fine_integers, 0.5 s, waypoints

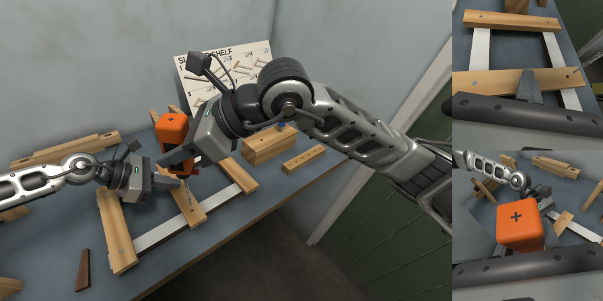R 372 78 234, 15 80 -58, 98 -18 0, 42. L 443 111 51, 21 -80 -57, -97 -26 0, 0. Base. Camera 123 -5 457, 74 -5 -68, -6 -100 0
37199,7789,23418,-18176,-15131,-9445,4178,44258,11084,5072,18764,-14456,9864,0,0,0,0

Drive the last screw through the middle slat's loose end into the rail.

37184,7710,22367,-18185,-15124,-9450,138,44173,11142,4682,18838,-14490,9763,0,-21,-1,2
